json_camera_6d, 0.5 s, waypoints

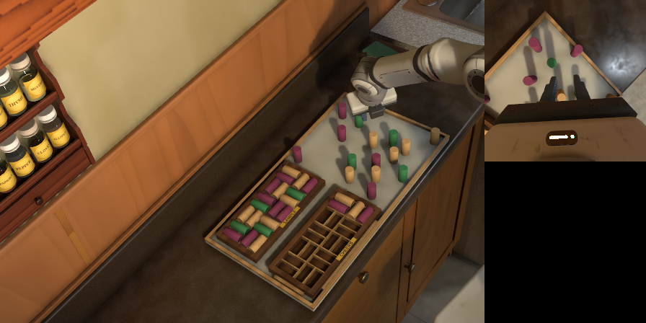R 331 -123 1630, 21 30 93, 95 -30 -11, 33. Base. Camera 2174, -14 -66 -74
{"arm": {"position": [0.331, -0.123, 1.630], "rotation": [-0.245, -0.904, 0.350, 0.947, -0.300, -0.112], "gripper": 0.033}, "base": [0.000, 0.000, 0.000]}

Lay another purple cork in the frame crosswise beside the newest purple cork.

{"arm": {"position": [0.363, -0.166, 1.674], "rotation": [-0.088, -0.994, 0.060, 0.991, -0.093, -0.097], "gripper": 0.033}, "base": [0.000, 0.000, 0.000]}
